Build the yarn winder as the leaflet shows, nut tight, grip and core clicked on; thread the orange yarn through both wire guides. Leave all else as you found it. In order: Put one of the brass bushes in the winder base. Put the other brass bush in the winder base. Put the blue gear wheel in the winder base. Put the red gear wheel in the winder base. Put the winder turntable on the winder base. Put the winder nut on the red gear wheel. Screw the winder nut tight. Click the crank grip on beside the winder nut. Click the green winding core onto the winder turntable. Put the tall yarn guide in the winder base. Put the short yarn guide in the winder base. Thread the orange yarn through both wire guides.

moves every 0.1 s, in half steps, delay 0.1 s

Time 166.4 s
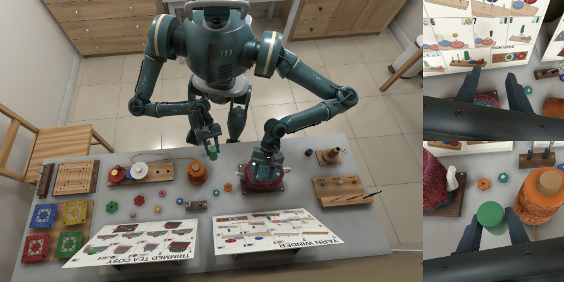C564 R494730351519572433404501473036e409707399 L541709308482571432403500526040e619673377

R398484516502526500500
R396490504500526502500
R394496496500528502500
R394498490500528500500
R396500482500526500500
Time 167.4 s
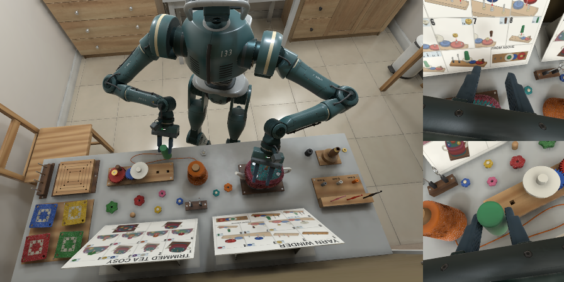C564 R438727345486573433402501521036e381695422 L541709308482571432403500526040e619673377

R404498464500522500500
R408498466500522500500
R422498470500520500500
R442498478500514500500
R468498488500508502500
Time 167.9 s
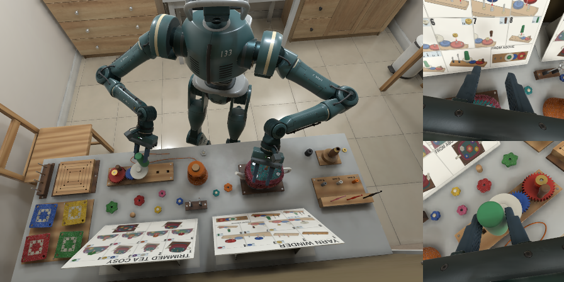C564 R415727336474573437408501540036e377690426 L541709308482571432403500526040e619673377

hold
hold
hold
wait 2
R502502500
hold
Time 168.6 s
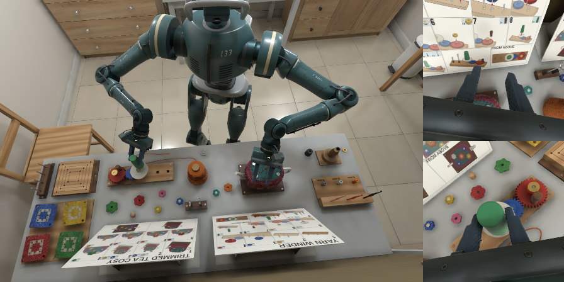C564 R412726335472573438409500542036e377690425 L541709308482571432403500526040e619673377

hold
hold
R500500498
R498500494
R494500490
R494500490
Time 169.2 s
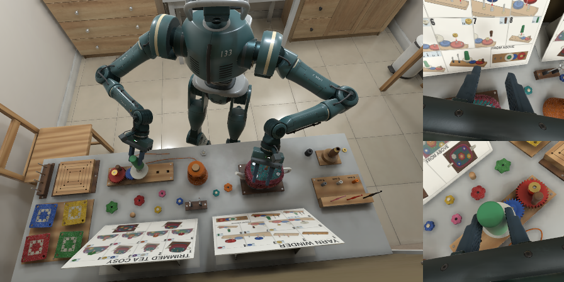C564 R412727334472573438409500542036e377690425 L541709308482571432403500526040e619673377

R496500490
R496504492
R496506492
R498508494500500498500
R498508494
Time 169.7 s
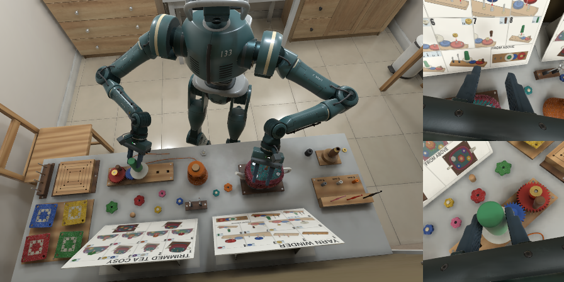C564 R411728332472573438409501542036e378690424 L541709308482571432403500526040e619673377

R498510496
R498512498
R500512500
R500510500
R500512500
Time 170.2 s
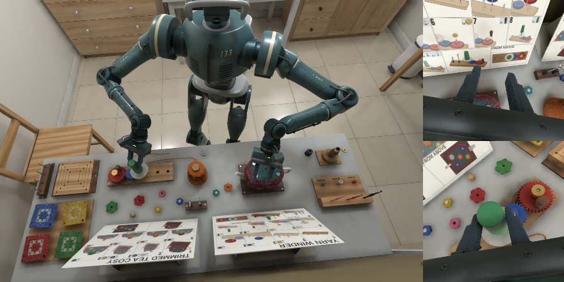C564 R410731331472573438409501542036e378691424 L541709308482571432403500526040e619673377

R500512500
R500510500
R500510500
R500512502
R500518500500500500500
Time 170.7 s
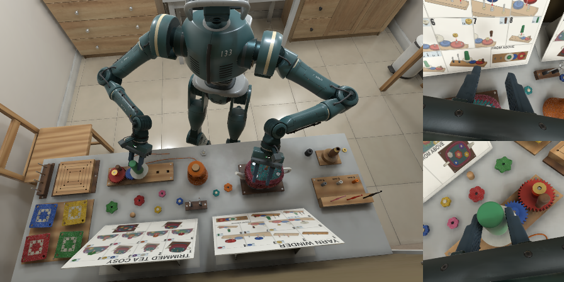C564 R410733331472573437409501542036e379692424 L541709308482571432403500526040e619673377

R500522500
R500528502
R500532502
R500536502
R498502498502500498500
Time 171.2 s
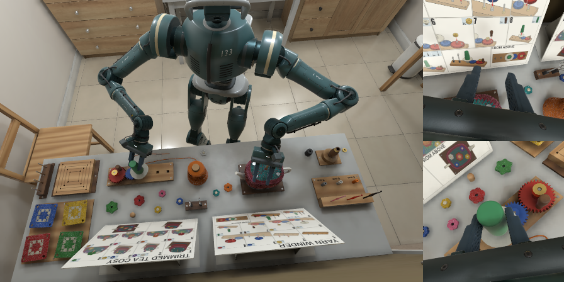C564 R410733331471571436409500542036e379693425 L542709308482571432403500526040e619673377

R500504500
hold
R500504502502500500500
hold
hold
R500498502504500498500
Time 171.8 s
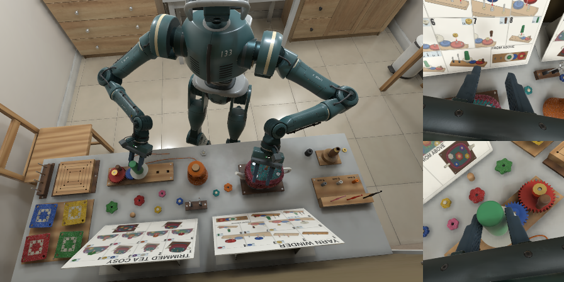C564 R410733331471572437409501542036e379692424 L541709308482571432403500526040e619673377

R500492502
hold
hold
hold
hold
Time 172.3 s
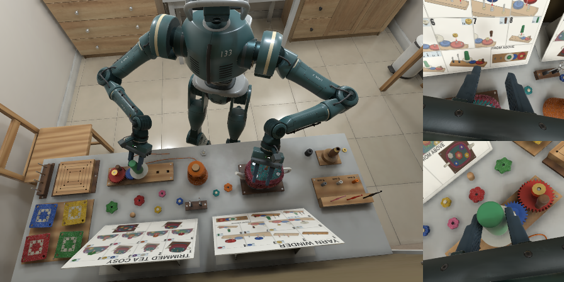C564 R410732331472573438409501542036e378692424 L541709308482571432403500526040e619673377

hold
hold
R500498502
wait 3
R500504500502500498500
R500510502504500498514 L498502500500502500484
R500510502 L488510496500508500500
R502502504 L474522494500518498500
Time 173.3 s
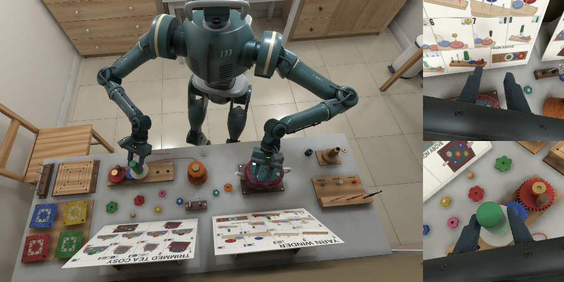C564 R410733331472574439409501542050e378692424 L540710307480571433404500528026e619673376

R506484514 L462532490502526498500
R510466526500500500490 L456536488502532498500
R504452534500498500500 L452538488502534498500
R494446538500494500500 L450538490502534498500
R474438538498486502500 L450540490500536500500
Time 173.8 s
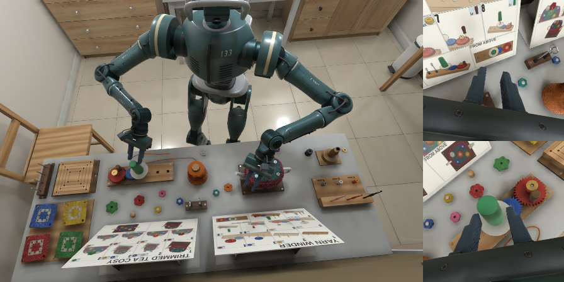C564 R411724339474574438408501540040e375687429 L528720304464573442416501555024e615678372

R458432536496480502500 L452540490500536500500
R456440528498480502500 L454538490502534498500
R462454520498484502500 L452538490502534498500
R478476510498492500500 L454540488500534498500
L454540490500534498500
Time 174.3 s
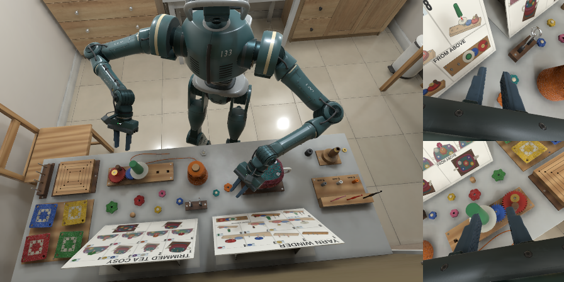C564 R401710345482572433403500526040e368673444 L515731302447574458439501579024e607684366

L454538492502534498500
L454538492502536498500
L456540492500536498500
L456540492500534498500
R500500500 L456540492502534498500
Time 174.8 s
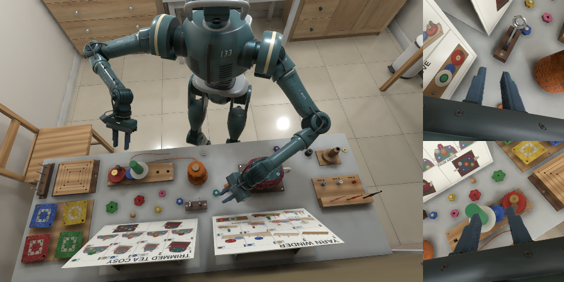C564 R401710345482572433403500526040e368674444 L503742299438575478468501595024e594689358

L456538492502534498500
L464532492500528498500
L472524494500522498500
L486514498500512498500
hold
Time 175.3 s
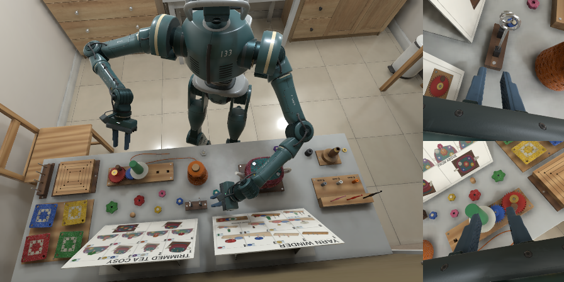C564 R401710345482572433403500526040e368674444 L494749298436577494490500600024e581693353

hold
L500500500
L496502500
L484508498500502500500
L470514498
L458518498
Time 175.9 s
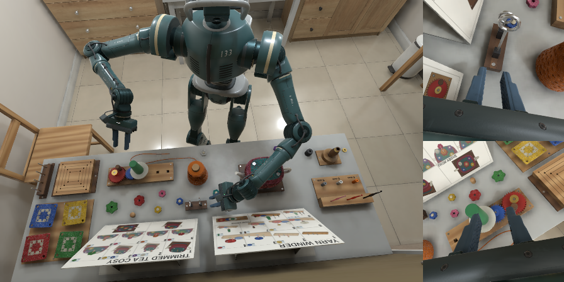C564 R401710345482572433403500526040e368674444 L492750297436577495491500600024e578694353

L456520498498502500500
L462518498
L470516498500500500500
L474512496
L478510498
